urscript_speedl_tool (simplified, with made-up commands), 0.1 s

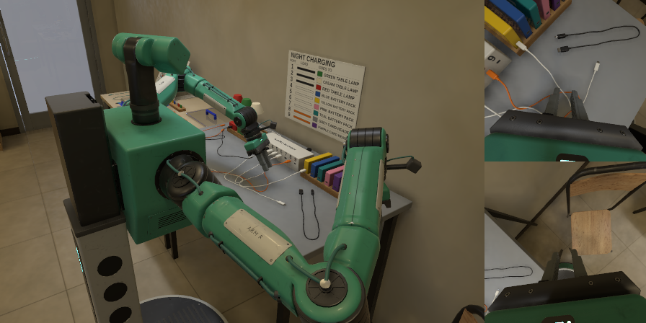R 323 507 690, 25 97 0, -2 0 -100, 25. L 101 633 1213, 42 88 -22, -47 0 -88, 23. Base. Camera 723, 0 45 89, 100 -1 0

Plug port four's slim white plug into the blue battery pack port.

right: speedl(in_tool([0.002, 0.003, 0.002, 0.00, 0.00, 0.00]), a=5)
right: rq_move(197)
left: speedl(in_tool([0.182, 0.180, 0.100, -0.25, 0.06, 0.51]), a=5)
left: rq_move(202)
set_base([0.000, 0.000, 0.00])
